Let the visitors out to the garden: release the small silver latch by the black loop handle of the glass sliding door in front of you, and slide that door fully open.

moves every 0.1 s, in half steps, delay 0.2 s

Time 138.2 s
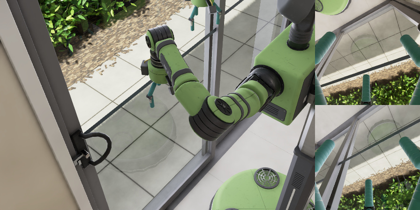C547 R530704551500600500433500426102e593660579 L493713466500600500433500426102e523673405

hold
R507500495 L492512496501500504500
R516500486 L480528492502498512500
R530500472 L460554484504498522500
R543500459 L443576478508496533500e511560460
R553500451 L430592472510498539500e530554453
R556498448 L427596469514498544460
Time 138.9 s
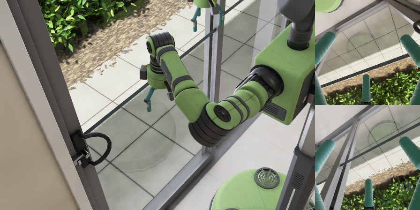C547 R534705548500600500433500426102e595659580 L488721464489599502434495425102e523679401

R553498453 L426592465514498544460
R543500461 L426586465517498543460
R528500477 L425582463519498542460
R513500489 L424578461523498541460
L426572459525500540460
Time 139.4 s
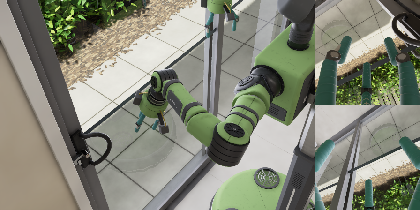C547 R545704538499600501433500426102e600656580 L472741457460591513439484423047e534684392

L427564456526502537476
L431556455527504535500
L433550454531504533500
L435542455532506531500
L437536455534508530500
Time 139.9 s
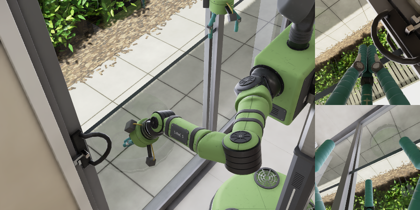C547 R545704538500600500433500426102e600656580 L456755448438572530442484420002e541689389

L441528453533510526500
L445522454532510525500
L449514452533510522500
L450506456535510521500
L458502460534510518500
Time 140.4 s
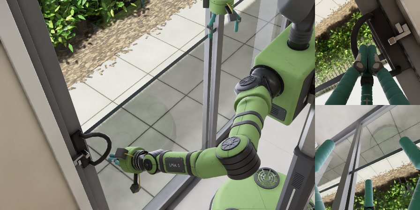C547 R545704538500600500433500426102e600656580 L444761439429549551439492421002e536691390

L467498467527510516500
L479496478519508510500
hold
hold
hold
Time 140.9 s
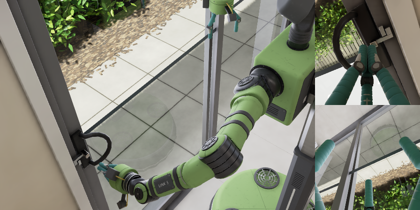C547 R545704538500600500433500426102e600656580 L437761432429531563434500425002e528695392

hold
L497502503
L478512516
L457522534
L441530549
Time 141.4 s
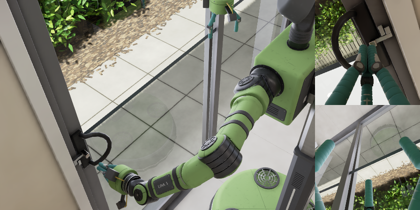C547 R545704538500600500433500426102e600656580 L436762433429531563434500425002e527696393

L437530555
L447526547
L460514536
L479496518
L490478508
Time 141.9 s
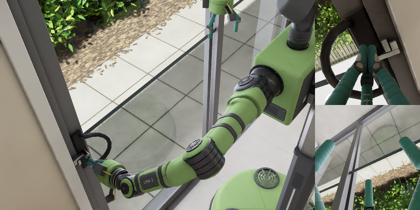C547 R545705538500600500433500426102e600656580 L425767443429531563434500425002e517704397

L498462501
L500456500
L501446502
L501448502
L501460502
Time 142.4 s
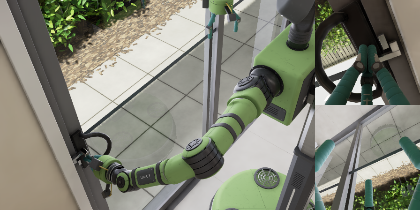C547 R545704538500600500433500426102e600656580 L423761444429532563434500425002e519701397

hold
L504482499
L512502492506500506500
L539508471509502507500
L568510452509506507540
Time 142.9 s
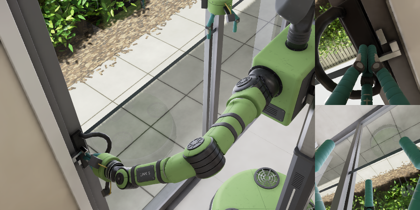C547 R544704538500600500433500426102e600656580 L424761444429533563434500425002e520701396

L583516447512512510540
L578514462521518516540
L564514483524522519540
L555510499526524520528
L548506515526524520500
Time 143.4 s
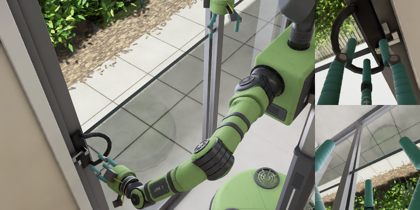C547 R545704538500600500433500426102e600656580 L438763435433517572427502431057e523701394

L541502526527524522500
L531500540527524522500
L519498553525522523500
L502494571521518518500
L489490587515512512500
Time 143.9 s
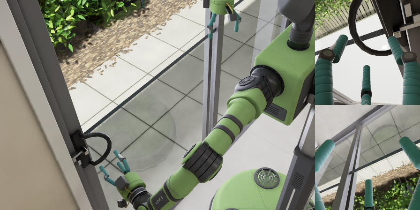C547 R545704538500600500433500426102e600656580 L446763441446492584416501446070e515709399

L479486588
L474486582503504503500
L475488562
L479492543500500500460
L487494524500500500460
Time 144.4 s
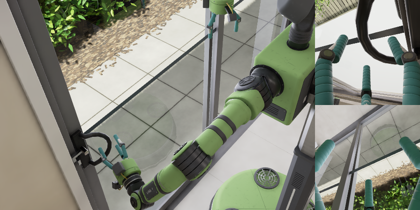C547 R545704538500600500433500426102e600656580 L442761459452483586413500451070e510714403

L494498513499500498460
L498500505500500500460
L500500500500500500473
L500500500
hold
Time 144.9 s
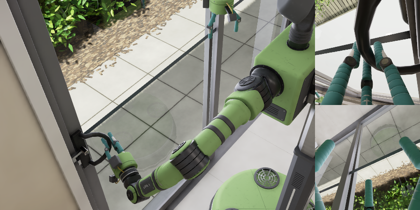C547 R545704538500600500433500426102e600656580 L441760462451483586413500451023e510714404

hold
L508500510
L517500517
L523500524
L528500530500502500500
L534500537
L541500545
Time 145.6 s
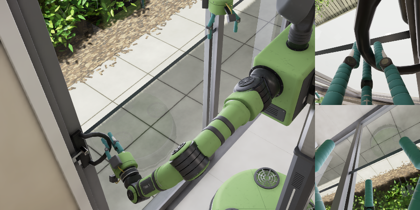C547 R544705537500600501433501426102e600656580 L440760462450483585414500450023e510713403

L548500551
L553500558499508498500
L558500560
L560500566499510498500
L565500570
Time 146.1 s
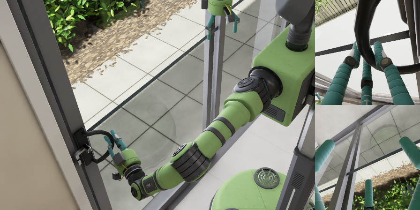C547 R544705537500600501433501426102e600656580 L444760466450483585414500449023e511712402

L570500577500512500500
L577500585
L584500591500512500500
L593500600500512500500
L600500607500514500500
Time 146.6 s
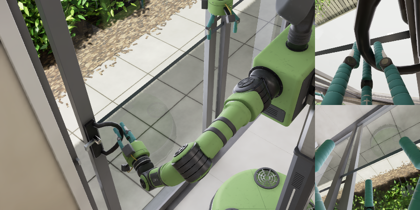C547 R544704537500600501433501426102e600656580 L453760475451483585413500450023e512712402

L605500615499514498500
L611500620499514498500
L615500627499514498500
R508500510 L621500631499516498500
L625500636499516498500e456544554
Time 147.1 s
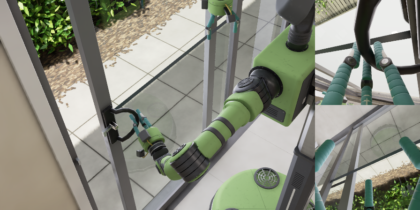C547 R544704537500600501433501426102e600656580 L468760492453483587412500452023e509714404

L626500638499516498500e450548567
L626500638497516499500
L623500636498516501500
L622500633498516501500
L620500633500516500500
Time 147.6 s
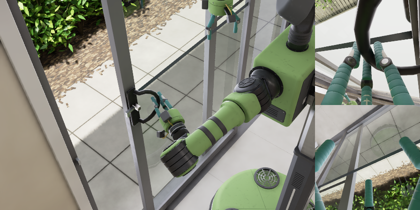C547 R544704536500600501433501426102e600656580 L489760515457483589410500456023e501724417

L619500631497516499500e469574622
L619500631497516499500e479574631
L620500633497516499500e488572638
L622500633e501572640
L622500633497516499500e514568641
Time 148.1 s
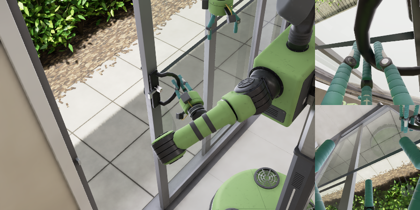C547 R544704536500600501433501426102e600656580 L509760537461483590408500460023e495739440

L622500633e525562642
L619500631500516500500e537556640
L619500631500516500500e547548636
L619502630500516500500e555540631
L616502628e564534626
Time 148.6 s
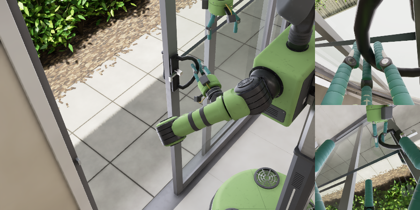C547 R544704536500600501433501426102e600656580 L530760560465483592406500465023e500752468

L612502623497514499500e567526616
L606502617497514499500e567518604
L595502606e563510588
L587502594498512501500e559506577
L573502580e553502564
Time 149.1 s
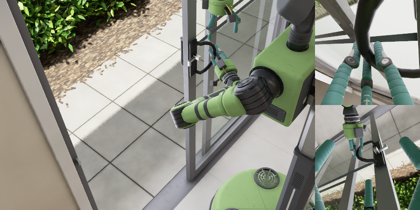C547 R545704537500600501433501426102e600656580 L550760582470483594405500469023e514758490

L563502569498510501500
L555502559498510501500
L548502551
L542502547
L541502545
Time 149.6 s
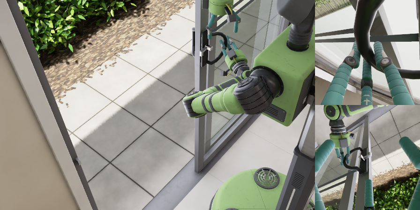C547 R545704537500600501433501426102e600656580 L562760595472483594404500472023e524759501

L539502543
L538502540
L532502535
hold
hold
